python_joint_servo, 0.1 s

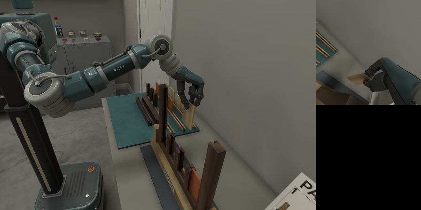R joints 57 58 -36 82 54 -74 -2, 640 -427 251, 4 -25 -97, 99 15 0, 1, tips 15 38 124, 25 53 126, 6 55 125, -11 42 56, -22 42 51. Torso joints 746. Base. Camera 425 -944 571, 17 85 -51, 98 -19 1
arm.servo_j([1.000, 1.010, -0.632, 1.429, 0.937, -1.296, -0.042])
arm.gripper.move(0.001)
arm.move_thumb(0.015, 0.038, 0.124)
arm.move_index(0.025, 0.053, 0.126)
arm.move_middle(0.006, 0.055, 0.125)
arm.move_ring(-0.011, 0.042, 0.056)
arm.move_little(-0.022, 0.042, 0.051)
torso.move(0.746)
base.move(0.000, 0.000, 0.000)

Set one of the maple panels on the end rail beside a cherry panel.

arm.servo_j([1.009, 1.108, -0.613, 1.380, 1.045, -1.275, -0.154])
arm.gripper.move(0.000)
arm.move_thumb(0.016, 0.052, 0.119)
arm.move_index(0.022, 0.045, 0.123)
arm.move_middle(0.006, 0.049, 0.123)
arm.move_ring(-0.011, 0.043, 0.055)
arm.move_little(-0.021, 0.041, 0.052)
